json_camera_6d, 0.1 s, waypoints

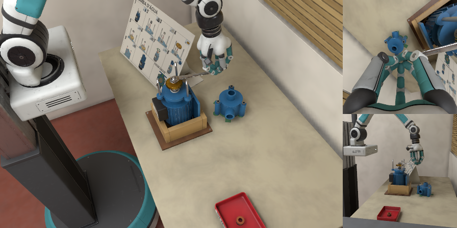R 157 -156 1022, 23 62 75, -38 -66 65, 8, tips 0 -10 144, 13 -9 145, 8 12 145, -4 11 144, -11 -2 144. Base. Camera 973, -8 -62 -78
{"arm": {"position": [0.157, -0.156, 1.022], "rotation": [-0.898, 0.433, -0.080, -0.375, -0.658, 0.653], "gripper": 0.008, "thumb": [0.000, -0.010, 0.144], "index": [0.013, -0.009, 0.145], "middle": [0.008, 0.012, 0.145], "ring": [-0.004, 0.011, 0.144], "little": [-0.011, -0.002, 0.144]}, "base": [0.000, 0.000, 0.000]}

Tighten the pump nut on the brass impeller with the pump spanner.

{"arm": {"position": [0.158, -0.148, 1.015], "rotation": [-0.919, 0.392, -0.051, -0.323, -0.672, 0.666], "gripper": 0.005, "thumb": [0.000, 0.005, 0.133], "index": [-0.011, 0.004, 0.126], "middle": [-0.007, -0.009, 0.126], "ring": [0.009, -0.012, 0.125], "little": [0.013, 0.004, 0.126]}, "base": [0.001, 0.000, -0.001]}
